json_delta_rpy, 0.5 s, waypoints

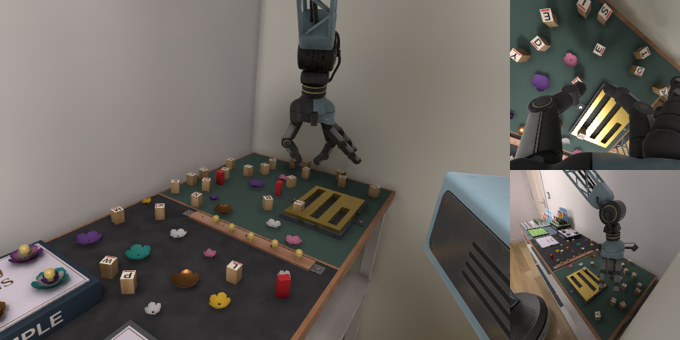R 776 291 94, 17 -5 -98, 4 -100 6, 31, tips 0 -28 176, 30 124 157, 0 26 178, -30 125 157. Base. Camera -102 374 394, 93 6 -37, 9 -99 6

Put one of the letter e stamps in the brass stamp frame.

{"arm": {"position": {"x": 71.7, "y": -9.1, "z": -17.2}, "rotation": {"roll": 0.2, "pitch": 6.9, "yaw": -24.5}, "thumb": {"thumb_x": 0.0, "thumb_y": 0.3, "thumb_z": -0.1}, "index": {"index_x": 0.0, "index_y": -0.3, "index_z": 0.1}, "middle": {"middle_x": 0.0, "middle_y": 0.1, "middle_z": -0.5}, "ring": {"ring_x": 0.0, "ring_y": -0.7, "ring_z": 0.3}}, "base": {"forward": -0.1, "left": 0.0, "turn_left": 0.0}}
